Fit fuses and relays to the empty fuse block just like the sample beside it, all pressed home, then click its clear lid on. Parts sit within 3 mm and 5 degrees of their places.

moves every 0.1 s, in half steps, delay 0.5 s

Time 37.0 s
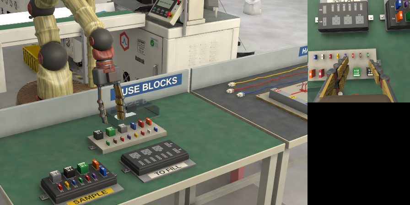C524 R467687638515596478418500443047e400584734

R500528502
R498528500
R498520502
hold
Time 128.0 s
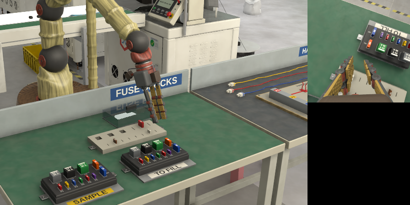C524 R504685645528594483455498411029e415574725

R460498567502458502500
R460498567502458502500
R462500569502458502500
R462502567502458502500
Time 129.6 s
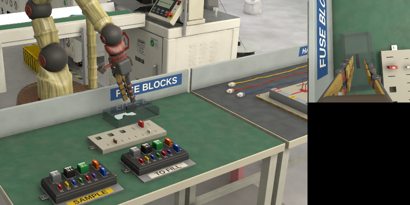C524 R476690695523596517560500420029e394569745

R508528497
R502526498
R498516500
hold
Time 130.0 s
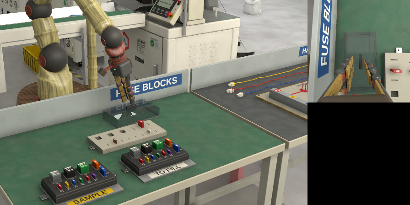C524 R476691696522596517562500422029e395570745

hold
R498498502498500500478
Re493524507
Re494524505
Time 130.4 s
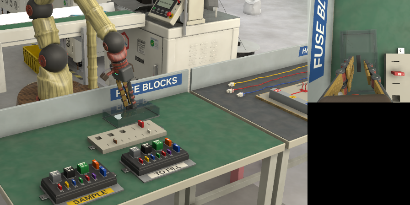C524 R477697695521596518562501422022e398571742

hold
hold
hold
hold
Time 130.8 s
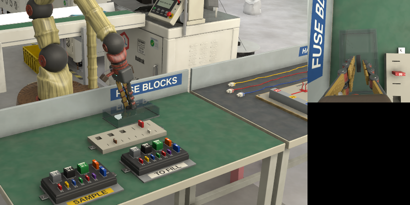C524 R477697695521596517562500422016e398571743

hold
R498492502
R496472502
R496448500
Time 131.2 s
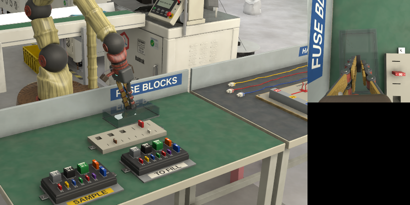C524 R477697695521596517562500422011e397573743

R499430494
R503422484
R512424459502502500500
R520432429
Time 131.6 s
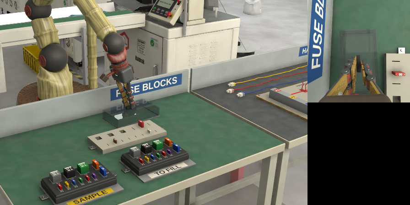C524 R477697695521596517562500422011e396573744

R528452408
R531468398500502500500
R531478396
R529482396
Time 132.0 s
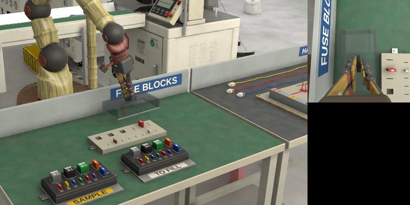C524 R478683693522596517562500422011e394570746

R529486396498502500500
R531490396498504500500
R531492394
R531494394e547540422
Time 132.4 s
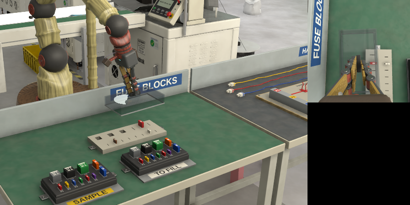C524 R484675674521596518561501421011e404571733

R529494394496502498500e547544418
R531496396e547548416
R531498396498504498500e548552414
R531504396
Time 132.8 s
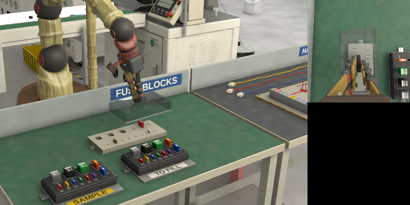C524 R490673653521596518560502420011e414575718

R529510394
R529516400498502500500
R522530426
R514542455
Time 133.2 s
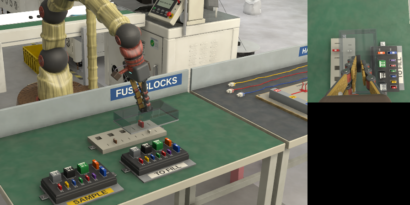C524 R496673631521596517559501420011e423584702

R504548482498502498500
R498546496
R498530502
R498510502
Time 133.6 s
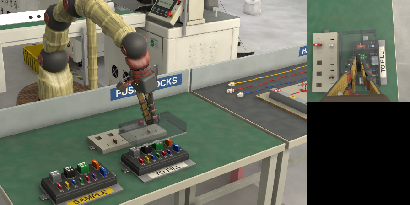C524 R503677610521596517558502419011e431597686

hold
hold
hold
R496498504
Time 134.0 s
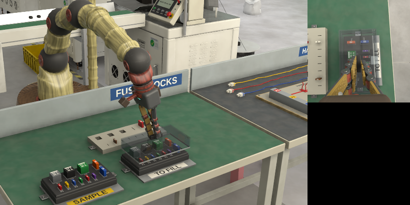C524 R504687606522596516557501418011e432601683

R496502506498500500500
R496506506
R496506504
R496508502
R496508500
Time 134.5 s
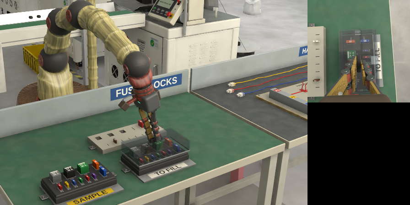C524 R504688606522596516557501418011e432601683

R498512502
R498514502
R496518502
R498526502
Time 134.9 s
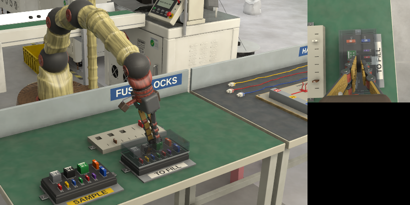C524 R503690607522596515557500418011e432601684

R498530502
hold
R498512502
R498494504
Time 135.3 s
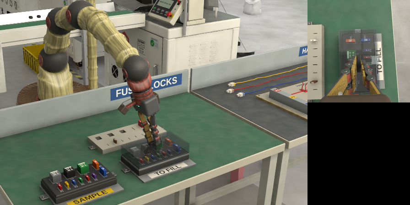C524 R503691607522596515557500418011e432602683

R498490504
hold
hold
R498490504500500502519
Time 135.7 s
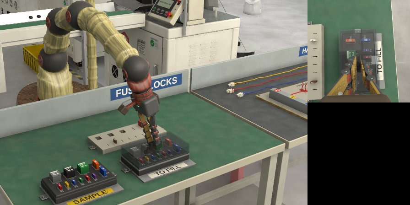C524 R503692606522596516557500418011e432603683

hold
hold
hold
hold
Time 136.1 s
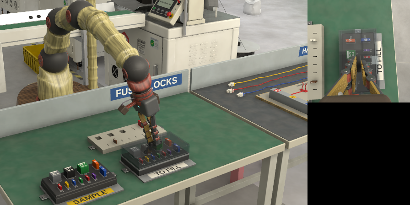C524 R503692606522596516557500418011e432601684

hold
hold
hold
R498488500
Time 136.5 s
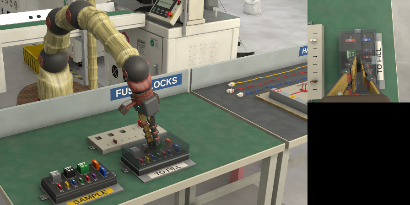C524 R504691607522596516557500418014e432601684

R496470502
R492444499500500500540
R484422495
R479410488
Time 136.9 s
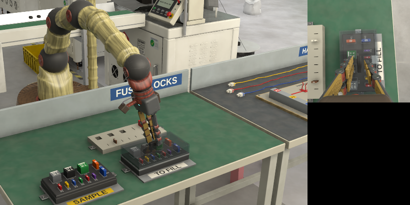C524 R504691607521596516557501418030e432601684

R475410486
R477418486
R479432488
R485454491
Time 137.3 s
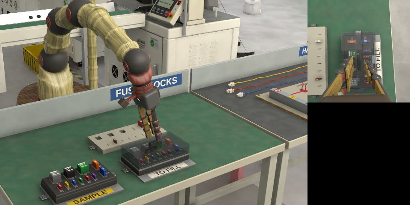C524 R503682606521596516557500418030e431599684

R490476497
hold
hold
hold
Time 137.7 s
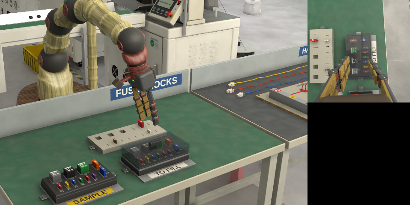C524 R498666603521596516557501418060e429596683

hold
hold
hold
hold
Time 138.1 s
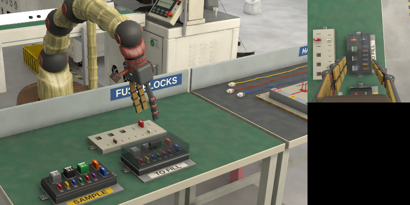C524 R498663602521596516557501418070e429596683

hold
hold
hold
hold
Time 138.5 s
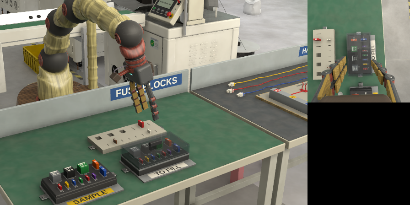C524 R498663602521596516557501418070e429596683

hold
hold
hold
hold
